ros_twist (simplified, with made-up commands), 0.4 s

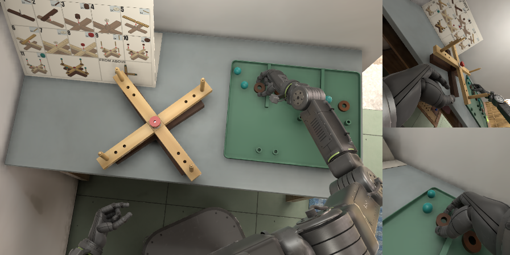R 481 -398 17, 16 44 -88, 94 -34 0, 19, tips 13 17 105, 13 59 106, 5 37 63, -8 34 56, -18 33 50. L 287 110 107, 1 -100 1, -91 0 41, 8, tips 12 -25 105, 13 -54 106, 6 -37 62, -8 -33 55, -18 -33 50. Base. Camera 187 -37 1130, 23 -10 -97, -40 -92 0

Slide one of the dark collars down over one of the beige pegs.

right_twist: {linear: {x: 0.000, y: 0.000, z: 0.000}, angular: {x: 0.00, y: 0.00, z: 0.00}}
right_gripper: {position: 0.002}
right_thumb: {thumb_x: 0.003, thumb_y: 0.032, thumb_z: -0.009}
right_index: {index_x: 0.005, index_y: -0.033, index_z: -0.011}
right_middle: {middle_x: 0.000, middle_y: 0.000, middle_z: -0.008}
right_ring: {ring_x: 0.000, ring_y: 0.000, ring_z: -0.008}
right_little: {little_x: 0.001, little_y: 0.000, little_z: -0.003}
left_twist: {linear: {x: 0.000, y: 0.000, z: 0.000}, angular: {x: 0.00, y: 0.00, z: 0.00}}
left_gripper: {position: 0.008}
left_thumb: {thumb_x: 0.000, thumb_y: 0.000, thumb_z: 0.000}
left_index: {index_x: 0.000, index_y: 0.000, index_z: 0.000}
left_middle: {middle_x: 0.000, middle_y: 0.000, middle_z: 0.000}
left_ring: {ring_x: 0.000, ring_y: 0.000, ring_z: 0.000}
left_little: {little_x: 0.000, little_y: 0.000, little_z: 0.000}
cmd_vel: {linear: {x: 0.000, y: 0.000}, angular: {z: 0.000}}
